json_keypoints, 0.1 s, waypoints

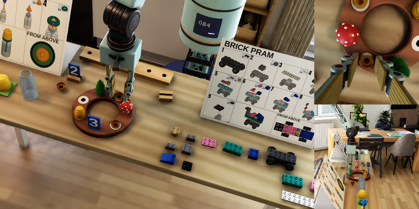R 774 -225 50, 0 0 -100, 0 -100 0, 41. Camera 1691 69 1123, -64 -10 -76, -27 96 10
{"arm": {"points": [774.5, -225.2, 170.1, 774.2, -194.4, 50.2, 774.1, -255.3, 50.0]}}

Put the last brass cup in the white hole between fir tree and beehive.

{"arm": {"points": [774.1, -226.3, 197.0, 774.1, -195.6, 77.0, 774.4, -256.5, 76.9]}}
